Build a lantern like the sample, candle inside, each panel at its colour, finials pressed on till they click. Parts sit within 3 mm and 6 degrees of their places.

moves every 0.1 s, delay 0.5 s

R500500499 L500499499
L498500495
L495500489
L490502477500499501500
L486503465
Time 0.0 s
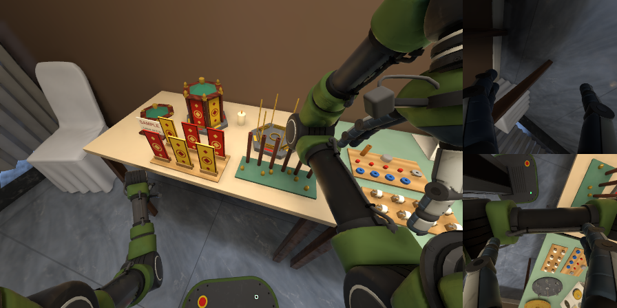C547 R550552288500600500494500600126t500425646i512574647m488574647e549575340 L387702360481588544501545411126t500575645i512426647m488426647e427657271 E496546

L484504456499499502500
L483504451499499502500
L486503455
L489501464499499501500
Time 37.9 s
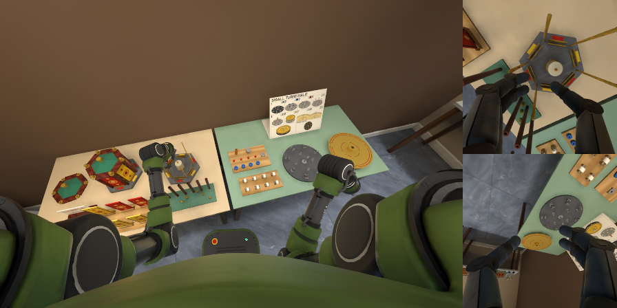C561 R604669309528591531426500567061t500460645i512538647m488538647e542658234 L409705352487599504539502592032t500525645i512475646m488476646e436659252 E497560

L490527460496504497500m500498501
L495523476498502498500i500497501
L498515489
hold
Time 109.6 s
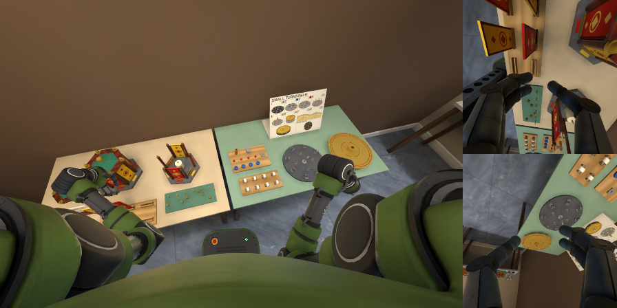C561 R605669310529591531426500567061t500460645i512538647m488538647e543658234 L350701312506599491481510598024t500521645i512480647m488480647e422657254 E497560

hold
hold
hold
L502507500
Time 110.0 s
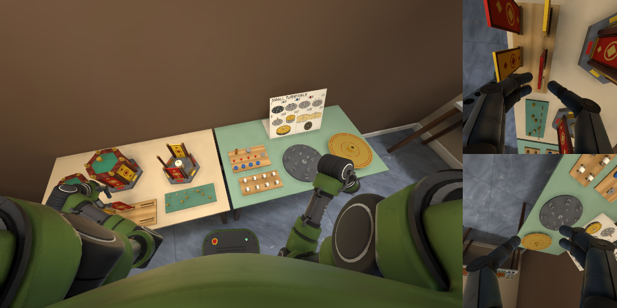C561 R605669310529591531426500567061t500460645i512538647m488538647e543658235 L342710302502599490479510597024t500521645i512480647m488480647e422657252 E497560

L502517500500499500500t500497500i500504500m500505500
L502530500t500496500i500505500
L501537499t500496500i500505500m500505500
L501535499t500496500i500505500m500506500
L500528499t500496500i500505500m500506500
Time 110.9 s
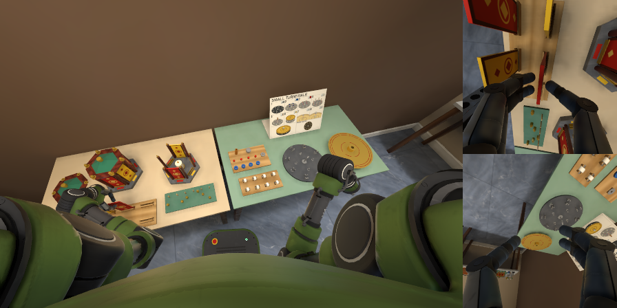C561 R605669310529591531426500567061t500460645i512538647m488538647e543658235 L342721302503599490478511597014t500517645i512485647m488486647e422657252 E497560

Lt500497499i500501500m500503499
Lt500493497i500504498m500506497
Lt500490495i500507496m500509495
L501498499t500489494i500509496m500510495
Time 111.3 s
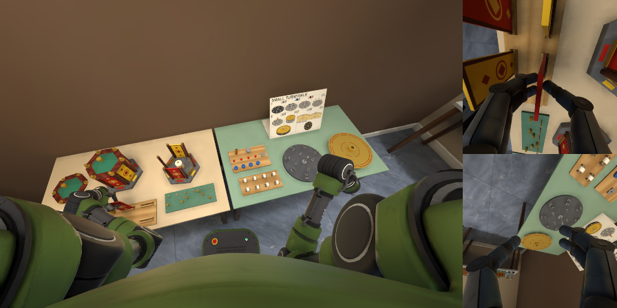C561 R605669310529591531426500567061t500460645i512538647m488538647e543658235 L342725302502599490478510597004t500512646i512491647m488492647e421657252 E497560

L501489499i500508496
L502478500t500490495
L506463504500502500500
L512452510500504500500
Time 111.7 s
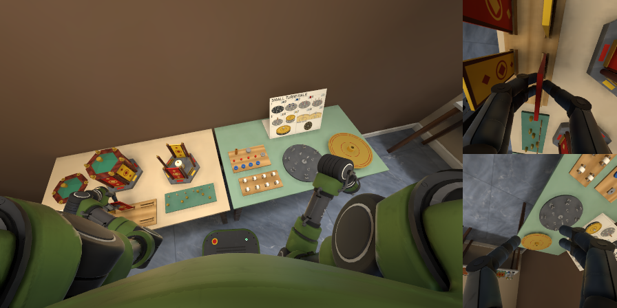C561 R605669310529591531426500567061t500460645i512538647m488538647e543658235 L342725302502599490478510597002t500511646i512492647m488492647e421657252 E497560

L523448519500508500500
L533450528500512500500
L542455535500515500500
L545459539500516500500
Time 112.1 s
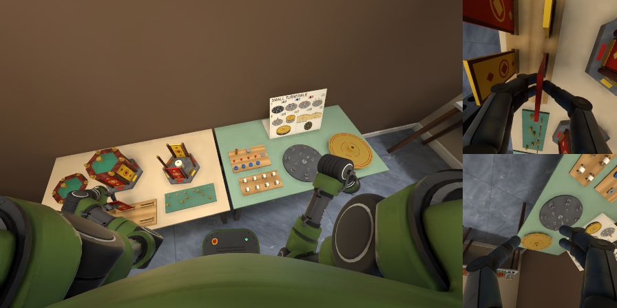C561 R605669310529591531426500567061t500460645i512538647m488538647e543658235 L342720302502599490478510597001t500511645i512492646m488493647e422657252 E497560

L547462541500516499500
L547463542500517499500
L547462542500517499500
L547461541500517499500
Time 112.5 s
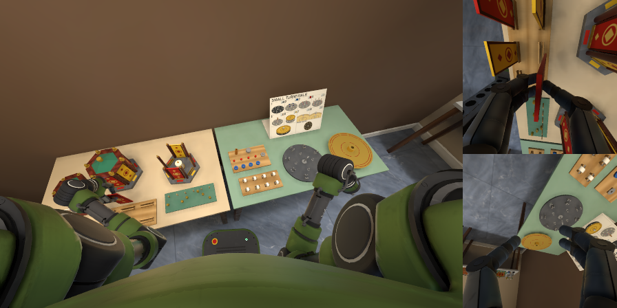C561 R605669310529591531426500567061t500460645i512538647m488538647e543658235 L351704310500599490490510599001t500511645i512492646m488493647e425658252 E497560

L546459540500517499500
L546459539500517499500
L546461540501517499500
L548465542500517499500
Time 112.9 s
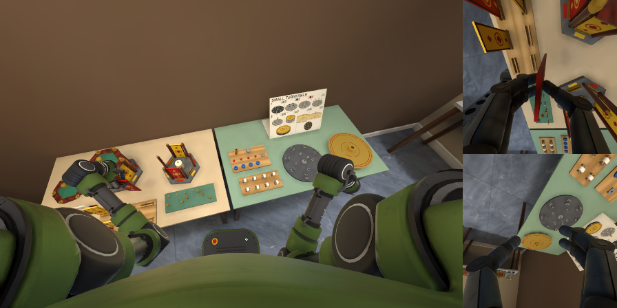C561 R605669310529591531426500567061t500460645i512538647m488538647e543658234 L367691324498599490509510599001t500511645i512492646m488493647e426658255 E497560

L550473544500518499500
L552481546500518499500
L554489547500519499500
L554493547501519499500
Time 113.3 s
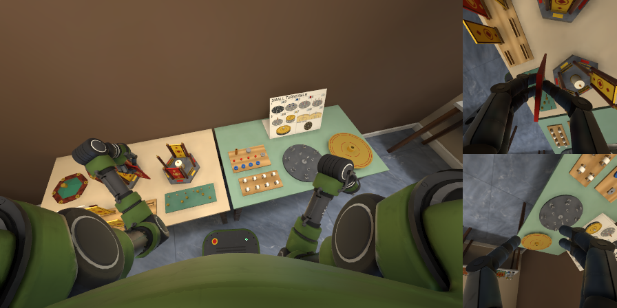C561 R605669310529591531426500567061t500460645i512538647m488538647e543658234 L384677339496599490530510595001t500511645i512492646m488493647e425656262 E497560

L555495547501519499500
L554495547501519499500
L555496547501518499500
L554500547501518499500
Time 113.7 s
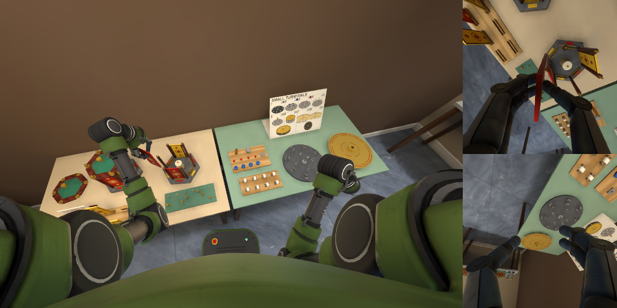C561 R605669309529591531426500567061t500460645i512538647m488538647e543658234 L399671352495599490547511588001t500511645i512492646m488493647e425654273 E497560

L552510545501518499500
L548523541501516499500
L538540532501513500500
L527555523501510500500
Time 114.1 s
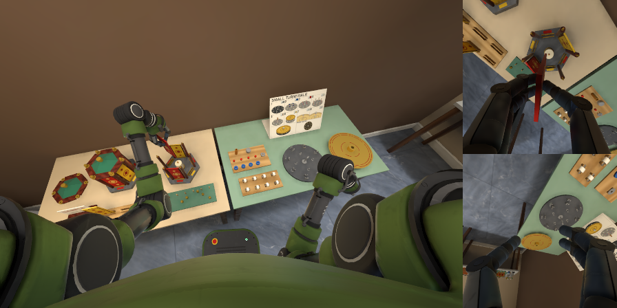C561 R604669309529591531426500567061t500460645i512538647m488538647e542658234 L417670368493599492565511575001t500511645i512492646m488493647e428649284 E497560

L514565513501507500500
L506570505
L499572499501502500500
L495570496
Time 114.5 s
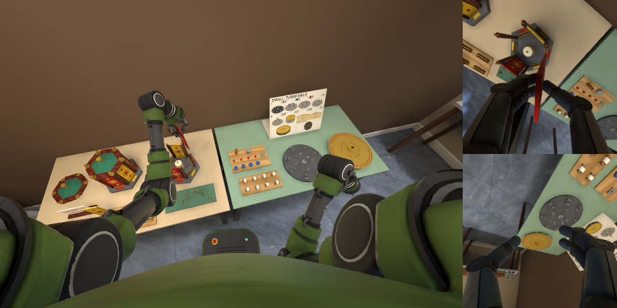C561 R604669309529591531426500567061t500460645i512538647m488538647e542658234 L433676382492599493578510562001t500511645i512492646m488493647e433645293 E497560

L492558494
L491543493500500500500
L493524494
L496511496
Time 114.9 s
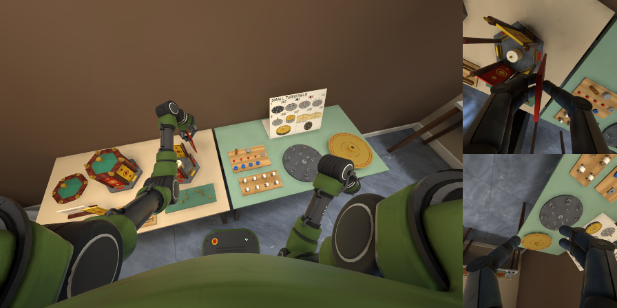C561 R604669309528591531426500567061t500460645i512538647m488538647e542658234 L437698386492599493582510557001t500511645i512492646m488493647e434645293 E497560

L498503498501500500500
hold
L500499499
hold
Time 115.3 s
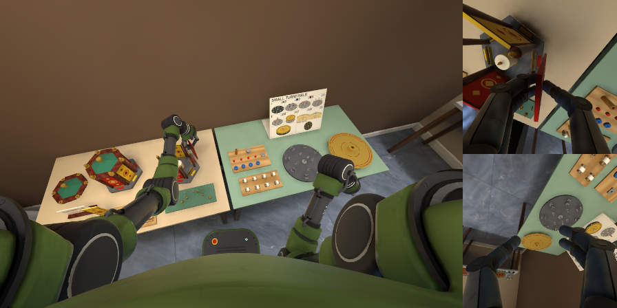C561 R604669309528591531426500567061t500460645i512538647m488538647e542658234 L435714384492599493582511556001t500511645i512492646m488493647e434645293 E497560

L498499498500501500500
L494499495
L489500492500502500500
L486501489500502500500
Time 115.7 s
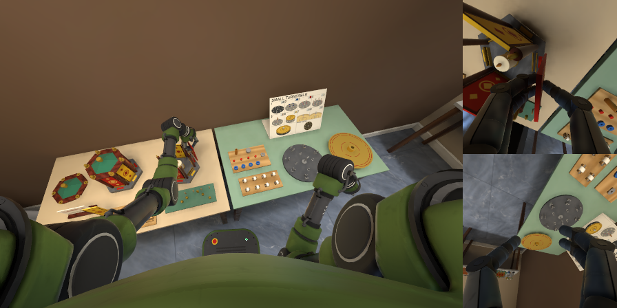C561 R604669309528591531426500567061t500460645i512538647m488538647e542658234 L434715384492599494582510556001t500511645i512492646m488493647e433645293 E497560

L485502488
L486501489
L489503491
L494506495
L497510497t500491497
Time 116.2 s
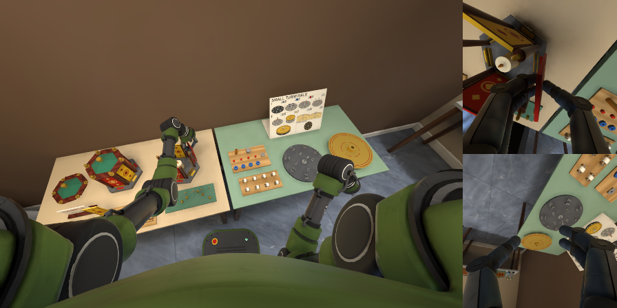C561 R604669309528591531426500567061t500460645i512538647m488538647e542658234 L432715383492599494583510555001t500511645i512492646m488493647e432646291 E497560

L499511499500500501500
L500512499
L500511499
L500509499
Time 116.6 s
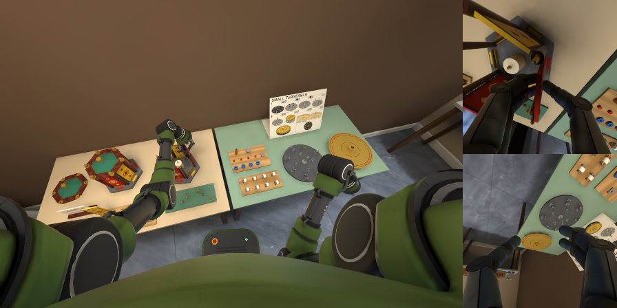C561 R604669309529591531426500567061t500460645i512538647m488538647e542658234 L428716380492599494583510554001t500511645i512492646m488493647e431647289 E497560

L500505499
hold
hold
hold
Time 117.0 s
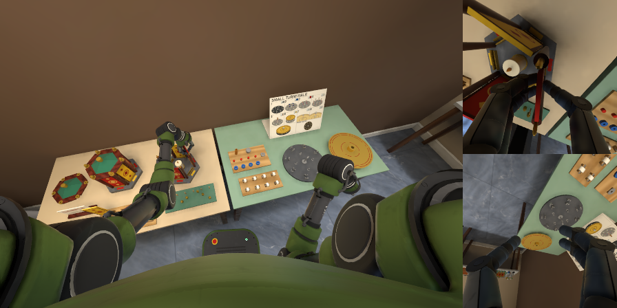C561 R604669309528591531426500567061t500460645i512538647m488538647e542658234 L427720380491599494583511554001t500511645i512492646m488493647e431647290 E497560

L500501499t500495498i500504498m500505498
L500502499t500501500i500501500m500501500
Lt500502500i500499500m500498500
L500500498t500503500i500497500m500497500
L500490499t500503500i500496500m500496500
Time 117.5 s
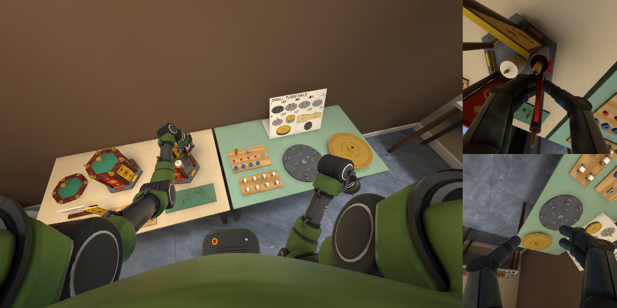C561 R604669309528591531426500567061t500460645i512538647m488538647e542658234 L427722380491599494583511554002t500511645i512492646m488493647e431646290 E497560

L500477499t500499500i500499500m500499500
L499460499t500507500i500492500m500490500
L497448495500499500500i500491500
L487447482500495500500
L476454468499490500500
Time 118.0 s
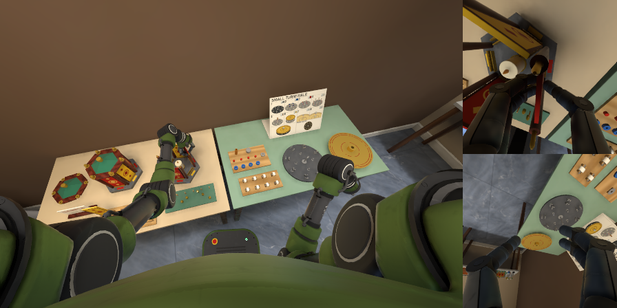C561 R604669309528591531426500567061t500460645i512538647m488538647e542658234 L427722380491599494583511554007t500514646i512490646m488490647e431647290 E497560

L466466455499485500500
L461474448499483499500
L458481444500481500500
L457485443500481500500
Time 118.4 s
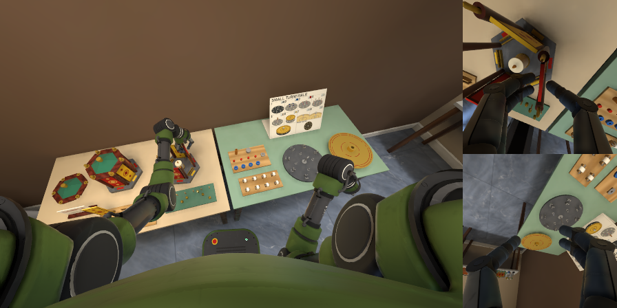C561 R604669309529591531426500567061t500460645i512538647m488538647e542658234 L426708378491599494583511555022t500520646i512482646m488482647e431648286 E497560

L456489443499481500500
L456491443499481500500
L456493443499481500500
L457495443499481500500
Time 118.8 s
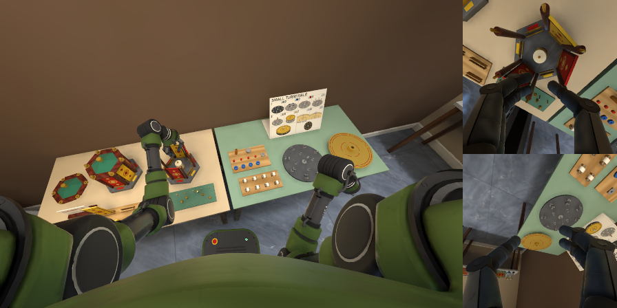C561 R605669309529591531426500567061t500460645i512538647m488538647e542658234 L413697361493600493570510571024t500521646i512480646m488480647e430654273 E497560

L457498442499481500500
L456501443500481500500
L456504443500481501500
L456507443499481501500
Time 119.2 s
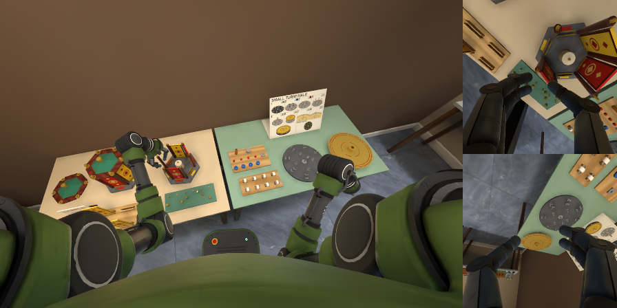C561 R604669309528591531426500567061t500460645i512538647m488538647e542658234 L400694345495600492555510583024t500521646i512480646m488480647e430657260 E497560

L457509443499481501500
L456511443499481501500
L457513444500481501500
L456514444500481501500
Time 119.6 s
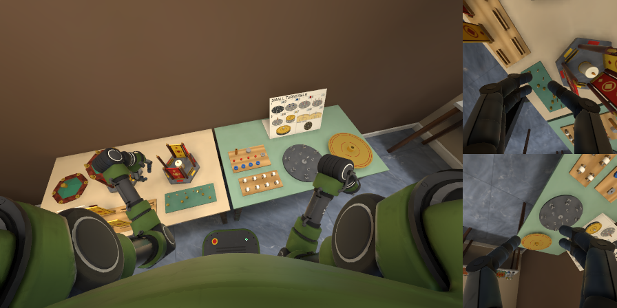C561 R605669310528591531426500567061t500460645i512538647m488538647e543658234 L385694327497600491536509593024t500521646i512480646m488480647e433659251 E497560

L457515444500481500500
L457516444499481500500
L457518446499481501500
L460520449499482501500
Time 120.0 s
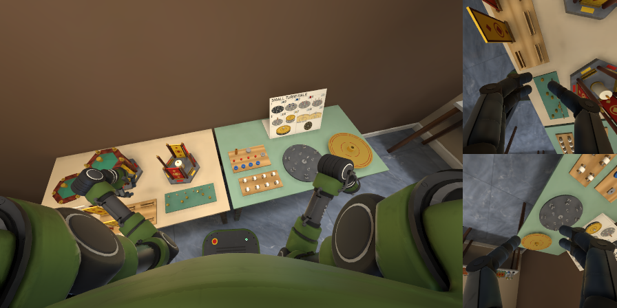C561 R604669310528591531426500567061t500460645i512538647m488538647e543658235 L369698307499600491512509599024t500521646i512480646m488480647e435659246 E497560

L468522459500486501500
L478521471500490501500
L488515484
hold
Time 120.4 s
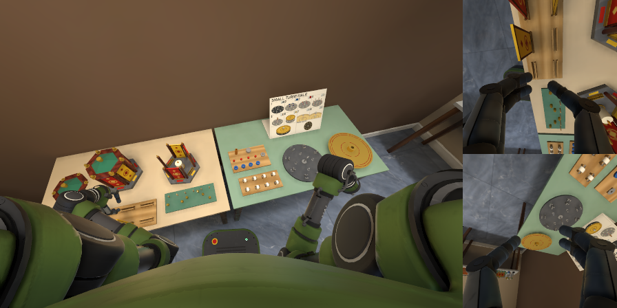C561 R605669310528591531426500567061t500460645i512538647m488538647e543658235 L356703291502600491493510599024t500521646i512480646m488480647e435659245 E497560

hold
hold
hold
hold
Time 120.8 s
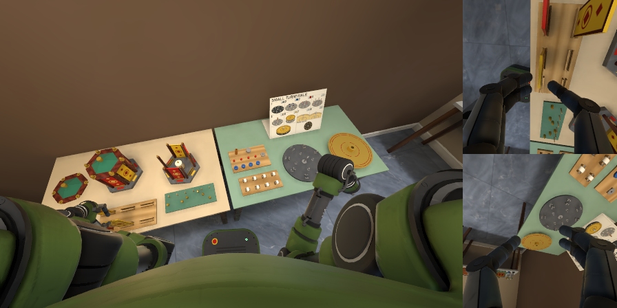C561 R605669310529591531426500567061t500460645i512538647m488538647e543658235 L347710280503600491479509597024t500521646i512480646m488480647e433659245 E497560

L500507500499499500500
L500516500t500495500i500504500m500505500
L500529500
L500537500t500495500i500505500m500506500
L501535500t500495500i500505500m500506500
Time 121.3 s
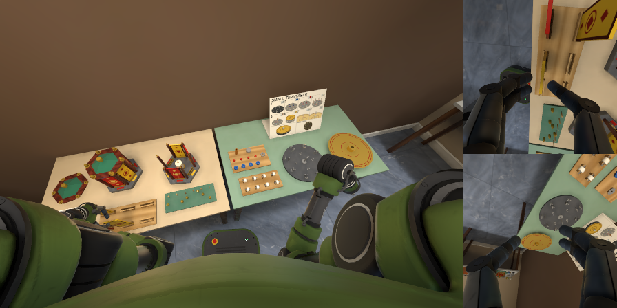C561 R605669310529591531426500567061t500460645i512538647m488538647e543658235 L347710279502600491479510597024t500521646i512480646m488480647e432659245 E497560

L501528499t500495500i500505500m500506500
L501516499t500495500i500505500m500506500
Lt500494500i500505500m500506500
Lt500494500i500505500m500506500
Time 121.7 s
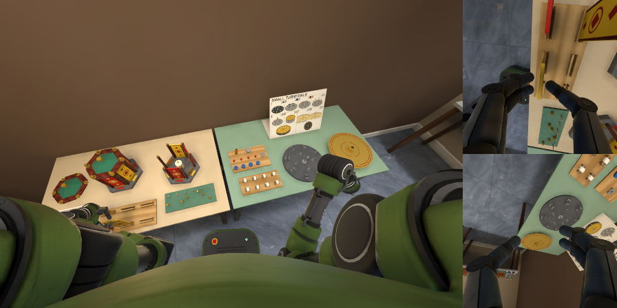C561 R605669310529591531426500567061t500460645i512538647m488538647e543658235 L347720280503599490478511597014t500516646i512484646m488485647e432659245 E497560

Lt500500499i500505500m500501499
Lt500497498i500502499m500504498
Lt500492497i500504498m500507497
Lt500488495i500506497m500510496
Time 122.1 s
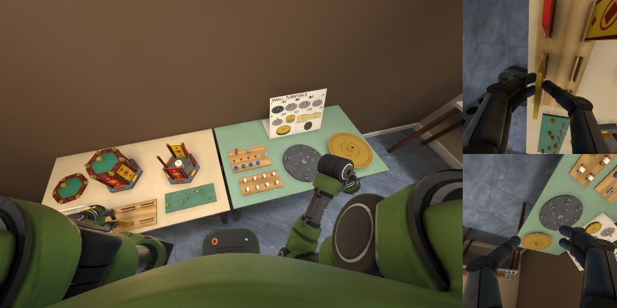C561 R605669310529591531426500567061t500460645i512538647m488538647e543658235 L347725280502599490478511597004t500511646i512489647m488490647e432659246 E497560

L500498499t500488495i500507497m500510496
L500490499m500511496
L501480501i500508496
L504467507500503500500
L510460516500508500500
L516462528500514500500
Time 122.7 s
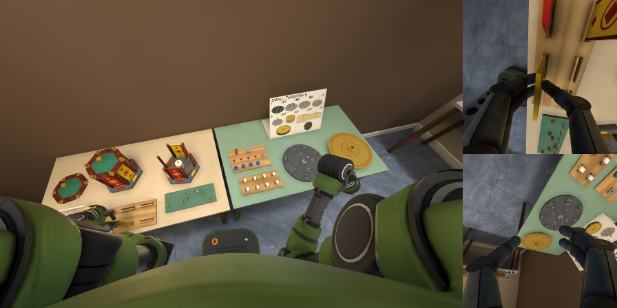C561 R605669310529591531426500567061t500460645i512538647m488538647e543658235 L347725280502599490478511597001t500509645i512491647m488491647e432659245 E497560

L523468539500519500500
L526476546500522499500
L527481548500524499500
L527485549500524499500
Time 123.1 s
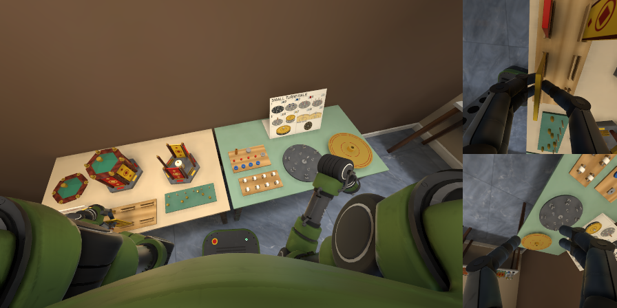C561 R605669310529591531426500567061t500460645i512538647m488538647e543658235 L348717282502599490481510598001t500509645i512491646m488492647e433659246 E497560

L527487549500524499500
L527489549501524499500
L528492549501523499500
L528497549501524499500
